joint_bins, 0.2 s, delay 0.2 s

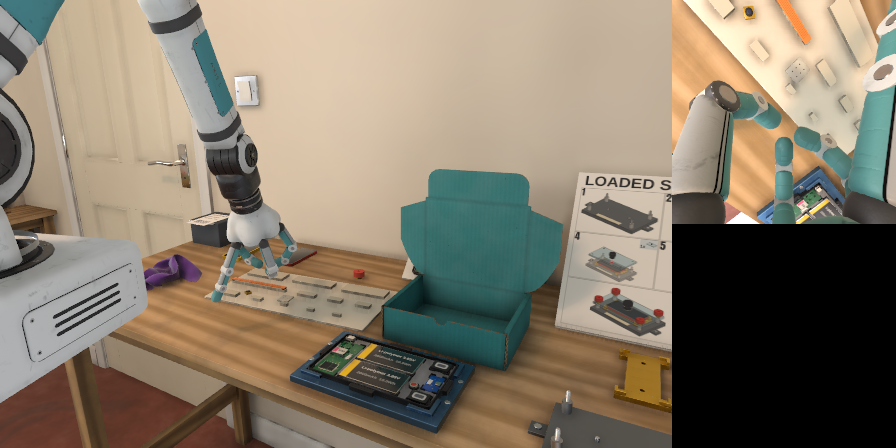R joints 2 34 119 -3 7 103, 591 -19 101, 33 -2 -94, -18 -98 -4, 19, tips 0 -18 133, 110 -36 132, 10 14 133, -10 14 132, -111 -36 131. Torso joints 742. Base. Camera -210 -449 442, 91 32 -27, 32 -95 -4

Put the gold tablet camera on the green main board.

117 147 93 134 168 173 31 128 128 128 128 128 128 128 128 128 128 128 128 128 128 128 128 128 128 128
